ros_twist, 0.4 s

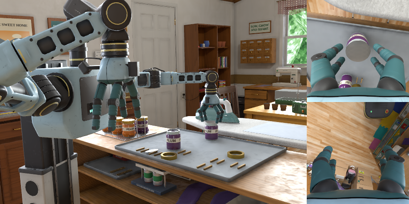R 368 -330 315, 0 0 -100, 0 100 0, 112, tips 19 -66 131, 19 66 131, -19 66 131, -19 -66 131. L 393 655 114, 0 0 -100, 95 -31 0, 68, tips 19 42 131, 19 -42 131, -19 -41 131, -19 41 131. Base. Camera 686 -939 445, -35 92 -14, 94 35 -4

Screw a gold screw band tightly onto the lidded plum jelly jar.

right_twist: {linear: {x: 0.000, y: 0.000, z: 0.000}, angular: {x: 0.00, y: 0.00, z: 0.00}}
right_gripper: {position: 0.112}
right_thumb: {thumb_x: 0.000, thumb_y: 0.000, thumb_z: 0.000}
right_index: {index_x: 0.000, index_y: 0.000, index_z: 0.000}
right_middle: {middle_x: 0.000, middle_y: 0.000, middle_z: 0.000}
right_ring: {ring_x: 0.000, ring_y: 0.000, ring_z: 0.000}
left_twist: {linear: {x: 0.066, y: -0.108, z: 0.045}, angular: {x: 0.00, y: 0.00, z: -0.32}}
left_gripper: {position: 0.067}
left_thumb: {thumb_x: 0.000, thumb_y: -0.003, thumb_z: 0.002}
left_index: {index_x: 0.000, index_y: 0.000, index_z: 0.000}
left_middle: {middle_x: 0.000, middle_y: 0.000, middle_z: 0.000}
left_ring: {ring_x: 0.000, ring_y: 0.000, ring_z: 0.000}
cmd_vel: {linear: {x: 0.000, y: 0.000}, angular: {z: 0.000}}
